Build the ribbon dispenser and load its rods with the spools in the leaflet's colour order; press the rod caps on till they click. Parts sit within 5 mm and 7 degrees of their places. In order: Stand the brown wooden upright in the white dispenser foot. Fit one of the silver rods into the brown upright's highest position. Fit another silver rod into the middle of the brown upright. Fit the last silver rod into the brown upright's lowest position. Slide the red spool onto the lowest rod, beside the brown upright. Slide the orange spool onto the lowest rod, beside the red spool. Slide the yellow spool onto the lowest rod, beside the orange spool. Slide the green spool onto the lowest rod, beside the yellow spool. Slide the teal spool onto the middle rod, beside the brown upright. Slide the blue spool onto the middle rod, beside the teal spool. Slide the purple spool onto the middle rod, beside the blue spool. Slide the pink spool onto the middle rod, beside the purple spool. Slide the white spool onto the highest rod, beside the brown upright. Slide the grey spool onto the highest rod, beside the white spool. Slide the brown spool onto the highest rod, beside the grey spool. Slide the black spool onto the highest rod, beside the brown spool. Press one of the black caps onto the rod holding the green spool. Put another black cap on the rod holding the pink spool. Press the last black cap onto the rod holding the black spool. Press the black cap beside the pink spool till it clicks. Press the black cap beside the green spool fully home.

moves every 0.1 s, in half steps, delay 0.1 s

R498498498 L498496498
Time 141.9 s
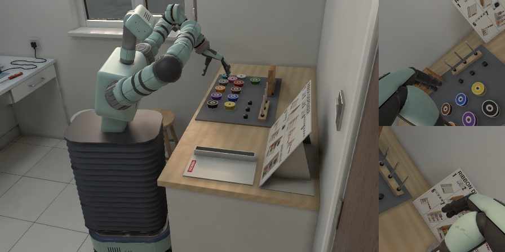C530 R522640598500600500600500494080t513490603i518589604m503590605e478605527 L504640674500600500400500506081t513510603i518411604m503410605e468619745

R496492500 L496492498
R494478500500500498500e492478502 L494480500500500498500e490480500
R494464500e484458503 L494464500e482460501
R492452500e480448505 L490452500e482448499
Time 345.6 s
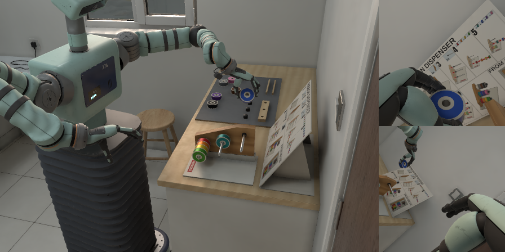C530 R452632453547586517582450529080t513490603i518589604m503590605e359562456 L548646557511599504401511500050t513488604i518424607m503427605e506610630

hold
hold
hold
hold
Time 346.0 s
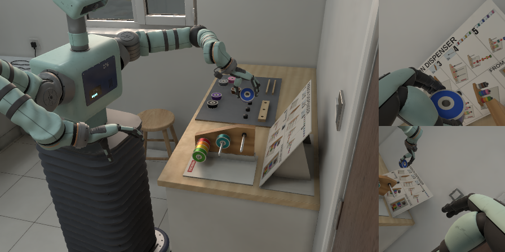C530 R452633453547587517582450529080t513490603i518589604m503590605e359562455 L548646557511599504401511500050t513488604i518424607m503427605e506610629

hold
hold
L485512483510504500500
L467528459520506501500
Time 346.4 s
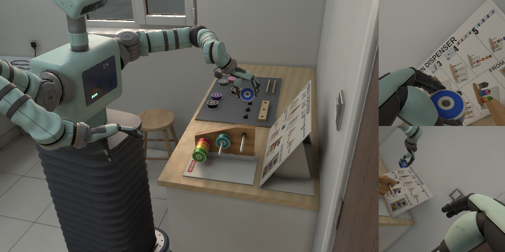C530 R452632453547587517582450529080t513490603i518589604m503590605e359562455 L548646557511599504401511500050t513488604i518424607m503427605e506610629

L458536445528508501500
L454542440532510501500
L452544438532510499500
L450544440532510499500
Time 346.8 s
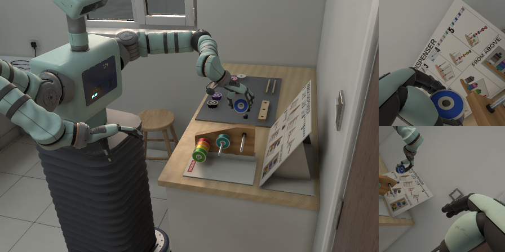C530 R452632453547587517582450529080t513490603i518589604m503590605e359562455 L540654547511597523401509508050t513488604i518424607m503427605e508611614

L450542442532510501500
L452544442532510501500
L452544440532510501500
L452544440532510501500
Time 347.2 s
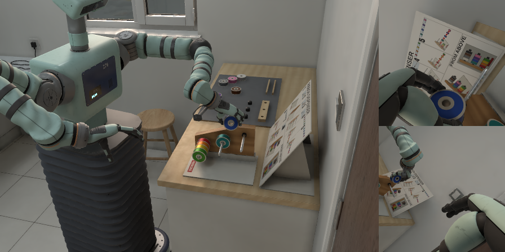C530 R452632453547587517582450529080t513490603i518589604m503590605e359562456 L530665534513588546402506517050t513488604i518424607m503427605e505614592

L452546442532510501500
L452544444530510499500
L460538453524510499500
L469528465518508501500
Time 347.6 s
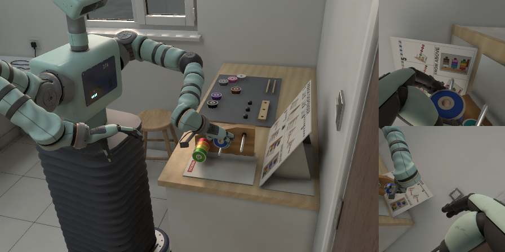C530 R452633453547587517582450529080t513490603i518589604m503590605e359562456 L520675521517574566403499525050t513488604i518424607m503427605e495620570

L483514483510504500500
L494502498502502500500
L498498504
hold
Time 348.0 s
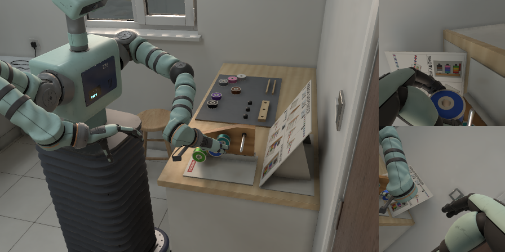C530 R452632453547586517582450529080t513490603i518589604m503590605e359562456 L516679516519567572404497528050t513488604i518424607m503427605e488624562

L500502504
L502528506500500500500
L504554508502498500500
L505560516504498500500
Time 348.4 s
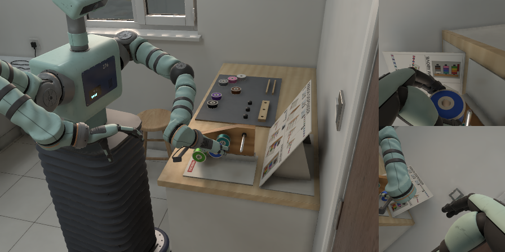C530 R452632453547587517582450529080t513490603i518589604m503590605e359562456 L516682516519567572404497528050t513488604i518424607m503427605e488626562

L507550524
L507528532500500498500
L509506538
L510496546
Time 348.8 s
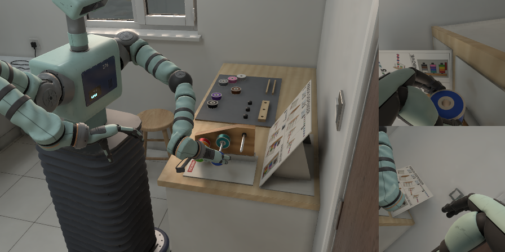C530 R452632453547587517582450529080t513490603i518589604m503590605e359562456 L518693520518565573404496527050t513488604i518424607m503427605e487633564

L512494554
L516494567
L517492575e540494563
L516494563
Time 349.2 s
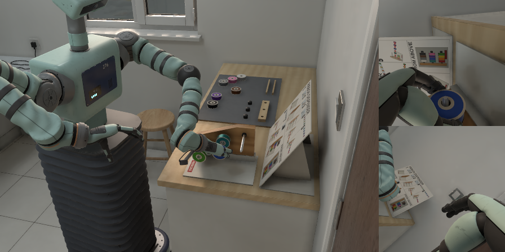C530 R452632453547586517582450529080t513490603i518589604m503590605e359562456 L521692532519566573404497527050t513488604i518424607m503427605e495631575

L511496544
L503496524
L500496508
hold
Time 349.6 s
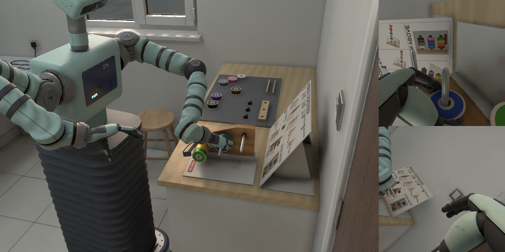C530 R452632453547587517582450529080t513490603i518589604m503590605e359562456 L523692542519566573404497527050t513488604i518424607m503427605e500630584

hold
hold
Lt499494500m501505500
Lt500499500m500501500
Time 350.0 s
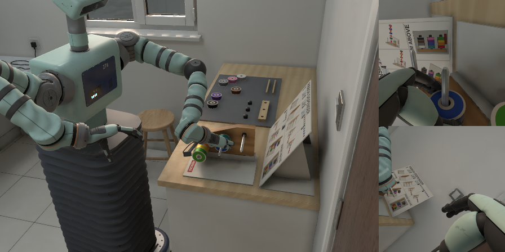C530 R452632453547586517582450529080t513490603i518589604m503590605e359562456 L523692542518566573404497527050t513488604i518424607m503427605e500630584

Lt500501500i500499500m500499500
Lt500501500i500498500m500498500
Lt500502500i500497500m500498500
Lt500503500i500497500m500497500
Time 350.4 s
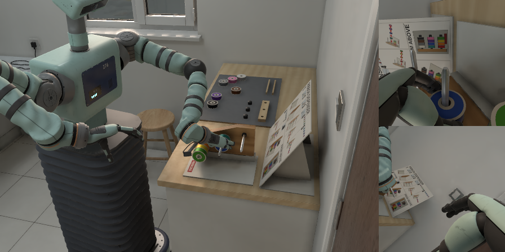C530 R452632453547586517582450529080t513490603i518589604m503590605e359562456 L523692542518566573404497527054t513490605i518423607m503425606e500630584

Lt500503500i500499500
Lt500506500i500498500m500498500
L496488492t500507500i500497499
L491468474
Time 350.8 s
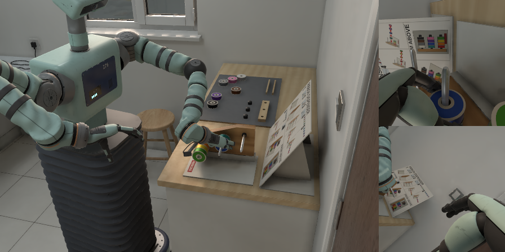C530 R452632453547587517582450529080t513490603i518589604m503590605e359562456 L523692542518566573404497527059t513494605i518421607m503423606e500630584

L489452464
L491442468498500500500
L504438488490496502500i500498498
L521440517478494503500i500496498
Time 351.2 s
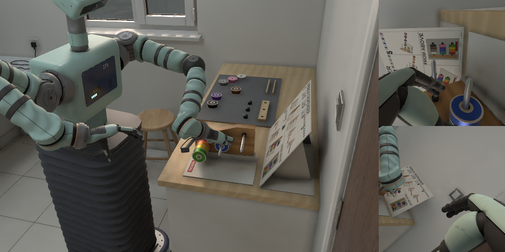C530 R452633453547586517582450529080t513490603i518589604m503590605e359562456 L522681534518567572404497527065t513499605i518422607m503422606e499624578

L535444539468492503500i500500498
L540448551466490503500i500501499
L540450551466490503500e523486591
L538452549466490503500i500501500
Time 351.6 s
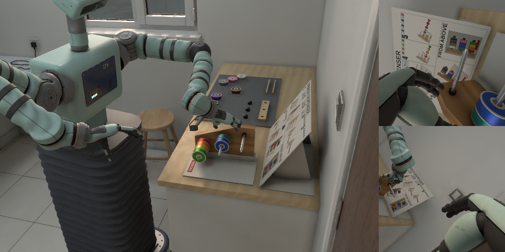C530 R452632453547586517582450529080t513490603i518589604m503590605e359562456 L529670542512582555402500521065t513499605i518421605m503422606e506616593

L538452549466490501500
L538452549466490501500
L540452549464490503500
L540454551464492503500
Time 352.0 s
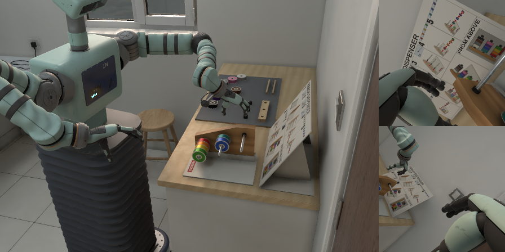C530 R452632453547586517582450529080t513490603i518589604m503590605e359562455 L537662550508593535401503514065t513499605i518422605m503422606e508613613

L538454551466492503500
L538454551466490503500
L536456547468490503500
L529464539474492503500
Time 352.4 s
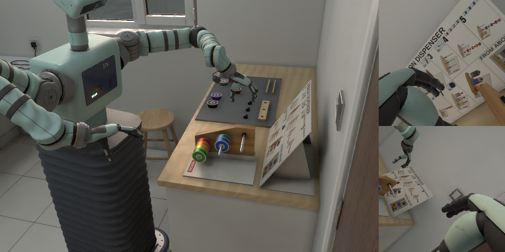C530 R452632453547586517582450529080t513490603i518589604m503590605e359562455 L547651561504600506400504505065t513499605i518422605m503422606e505611632

L519476527482496501500
L508488512
hold
L498496500
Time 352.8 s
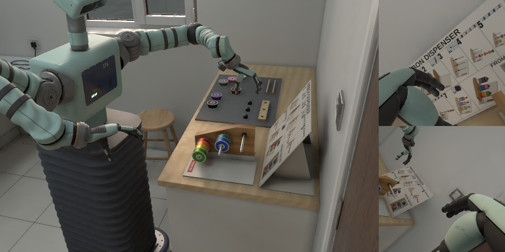C530 R452632453547587517582450529080t513490603i518589604m503590605e359562455 L550647566503600495400503502065t513499605i518422605m503422606e502610640

hold
B499502504
B495508515
B490516529
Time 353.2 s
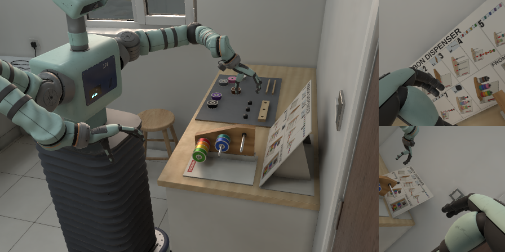C530 R453633454547586518581450529080t513490603i518589604m503590605e359562455 L550647567503600496400503501065t513499605i518422605m503422606e502610641

B485524544
B481530556
B478534564
B477537568
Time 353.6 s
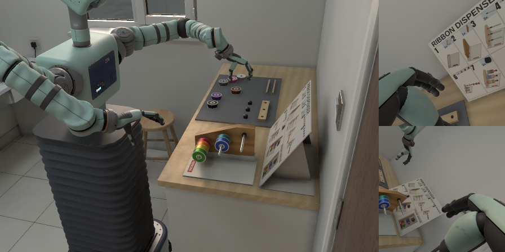C530 R467632477544587524576450541080t513490603i518589604m503590605e371562464 L546647604504600496401503487065t513499605i518422605m503422606e489610666

B477537569
B478535565
B480531557
B484525546
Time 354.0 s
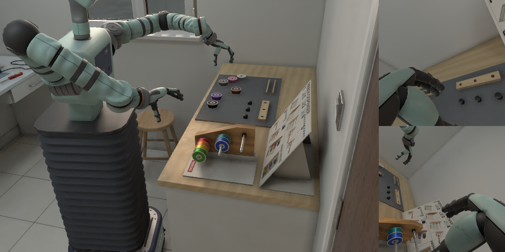C530 R479632509539587531567450554080t513490603i518589604m503590605e390562479 L534647647504600497405503469065t513499605i518422605m503422606e464610701

B489517533
B494509517
hold
hold
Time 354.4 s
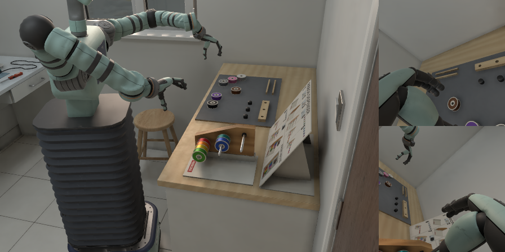C530 R482632528536587535561450561080t513490603i518589604m503590605e398562488 L522647671505600497409503459065t513499605i518422605m503422606e448610716

hold
hold
hold
hold
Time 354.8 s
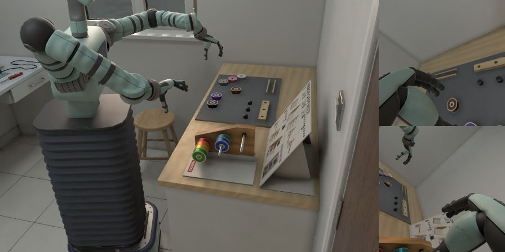C530 R483633526535587536562450561080t513490603i518589604m503590605e397562489 L523647670505600498409503459065t513499605i518422605m503422606e448610717

hold
L500498498
hold
Lt500501500m500499500
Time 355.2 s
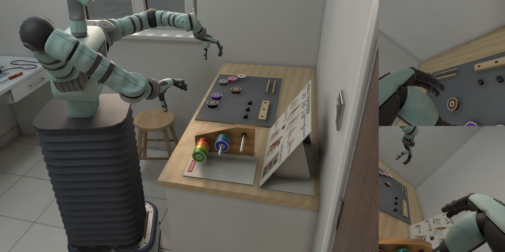C530 R483632526535587535561450561080t513490603i518589604m503590605e397562489 L523647670505600497409503459065t513499605i518422605m503422606e448610717

L496514512494498496500t500507500i500494500m500493500
L495542528484494491500t500510499i500493500m500489500
L497564542476492487500i500493500
L496578550472490485500i500495499
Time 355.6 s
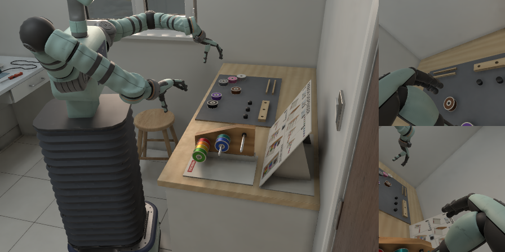C530 R483632526535586536561450561080t513490603i518589604m503590605e397562488 L523653673509599490410504456080t513507604i518415605m503414606e445612719

L496586552469490483500i500498499
L496586552469490483500
L494586550469490483500
L496586550469488483500
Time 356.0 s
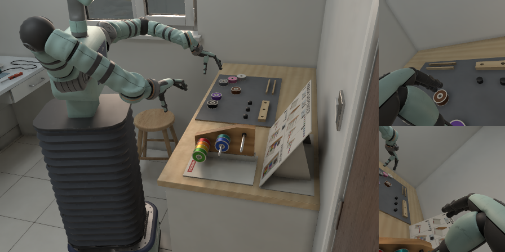C530 R483632527536587535561450561080t513490603i518589604m503590605e397562488 L523672684522592469414503449081t513509604i517415605m503411606e433622727

L496588550469488483500
L496590550469488481500
L496580546473490483500
L497566538478492487500
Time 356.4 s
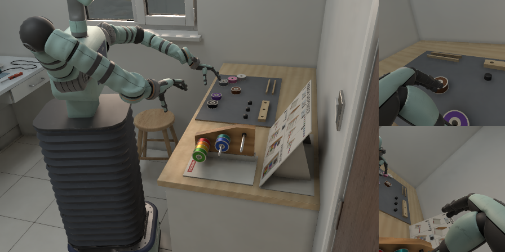C530 R483632526535587535561450561080t513490603i518589604m503590605e397562488 L523692694536579451419501442081t513509604i517416606m503411606e424634729

L497542524486494492500
L498516510494496496500
L498500502498498498500
hold
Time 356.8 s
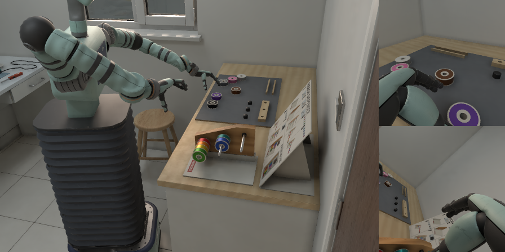C530 R483632527535587535561450561080t513490603i518589604m503590605e397562488 L523699698542573446421500439081t513509604i517416606m503411606e420642728

hold
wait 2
L500498498
hold
hold
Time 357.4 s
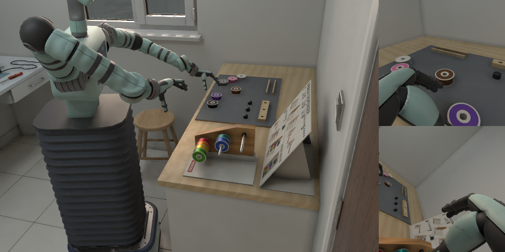C530 R483632527535587535561450561080t513490603i518589604m503590605e397562488 L523699698542573446421500439081t513509604i517416606m503411606e420642728

L500498498t500498500i500498499
L504510492t500492501i500502500m500504500
L509524484i500502500
L511530480t500494500i500500499
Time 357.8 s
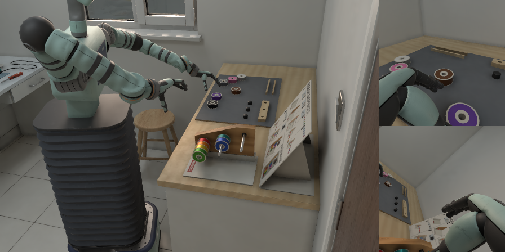C530 R483632527535587535561450561080t513490603i518589604m503590605e397562488 L524700698542573446421500439081t513508604i517416606m503411606e421643727

L513530480t500495500m500504500
L513530482t500496500m500504500
L511526484t500495500i501494498m500504500e517518481
L504514490t500495500i501492498m500504500
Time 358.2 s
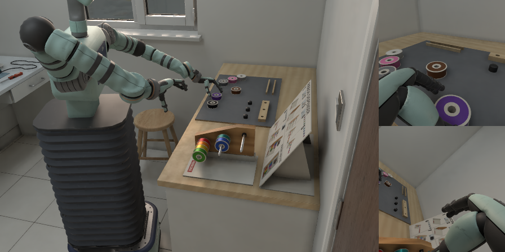C530 R483632526535587535561450561080t513490603i518589604m503590605e397562488 L527708693542573445421500439067t513499605i517421607m503417606e424650722

Lt500495500m500504500
Lt500495500m500504500
L498496500t500495500m500504500
Lm500505500
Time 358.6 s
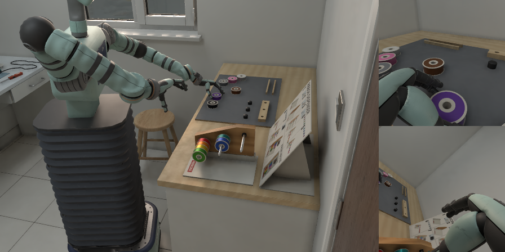C530 R483632526535587535561450561080t513490603i518589604m503590605e397562488 L528710692542573446421500439063t513493605i518414605m503422606e425651721

Lt500496500m500505500
Lt500496500m500505500
Lt499500500m500500499
Lt500495499i499504501m500501499
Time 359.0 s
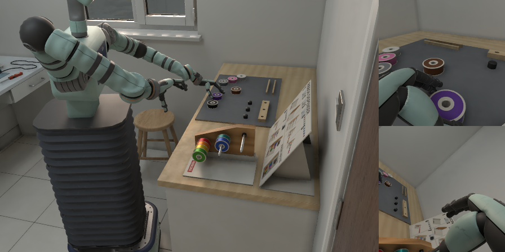C530 R483632526535587535561450561080t513490603i518589604m503590605e397562488 L528710692542573446421500439058t513490605i518413605m503426606e425651721

L498492500t500489499i499507502m500503499
L498470498500502500500t501487499i499508502m500505500
L496446494504502500500t500490499m500506500
L493432478512504504500t500491499i500505501m500509500
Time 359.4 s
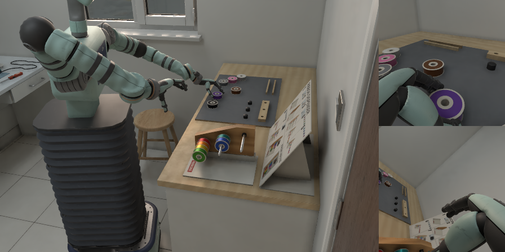C530 R483632526535587535561450561080t513490603i518589604m503590605e397562488 L528709692542573446421500439053t513487604i517418606m503425605e425650722

L489424460518508507500t500491499m501510499
L488420446524510509500m501510499
L488420436530512513500t499490498
L486420431534514515500e546448494
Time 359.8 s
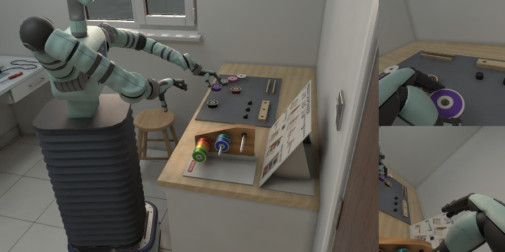C530 R482632527536587535561450561080t513490603i518589604m503590605e397562488 L526693684536581454418504443051t514486605i517422607m503425605e427641725

L484422431534514513500e551452486
L486422433534514513500
L486422433532514515500
L484422431532514515500
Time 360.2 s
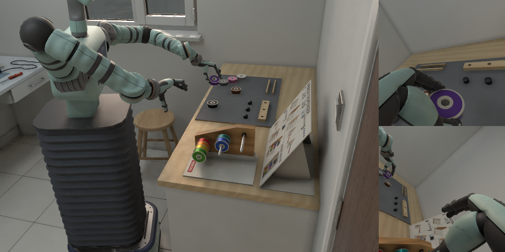C530 R483632526535587535561450561080t513490603i518589604m503590605e397562488 L523676670524593473412509453051t513486604i517422607m503425605e437631722

L484420431534514513500
L484420429534514513500
L486422431532512513500
L488434442528510511500
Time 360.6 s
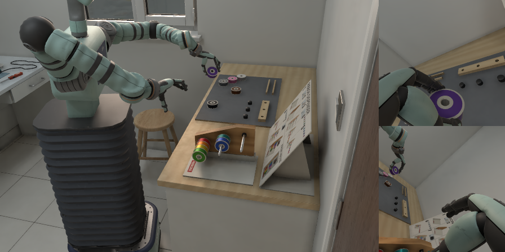C530 R483632526535587535562450561080t513490603i518589604m503590605e397562488 L520660656513599495407510464050t513486604i517422607m503425605e451623713

L490446454522508509500
L493468474514506506500
hold
L498496502
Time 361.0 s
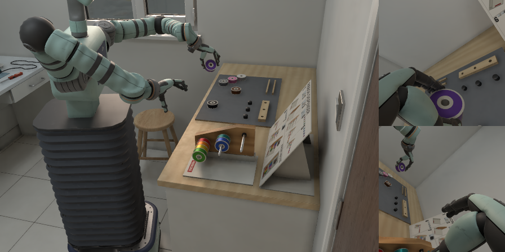C530 R483632526535587535562450561080t513490603i518589604m503590605e397562488 L518650647507599510405509471050t513486604i517422607m503425605e460615703

hold
hold
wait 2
L496498502
hold
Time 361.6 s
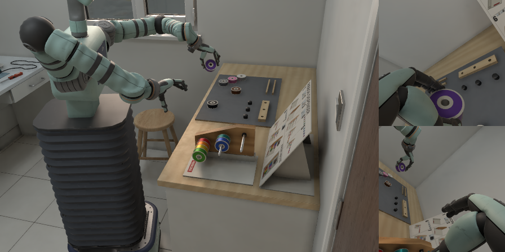C530 R483632526535587535561450561080t513490603i518589604m503590605e397562488 L518649647506599511404509472050t513486604i517422607m503425605e460615703

hold
hold
B501497496
B505489485
